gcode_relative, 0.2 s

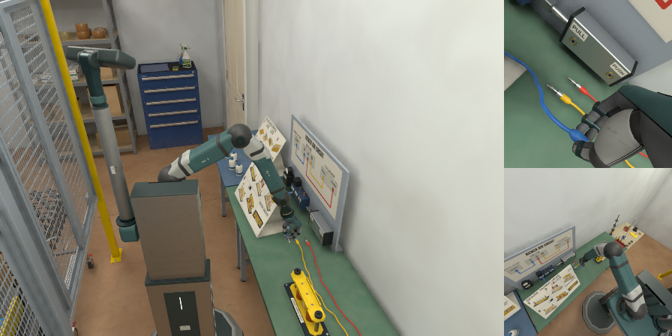R 62 -505 107, -6 32 -95, 7 -94 -32, 9, tips 16 36 123, 23 60 125, 7 60 124. Base. Camera -1161 -229 1234, 85 -7 -52, -9 -100 0

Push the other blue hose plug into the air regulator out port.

G91 G1 X25.8 Y-10.9 Z13.5 A5.9 B0.3 C4.2 S0.0
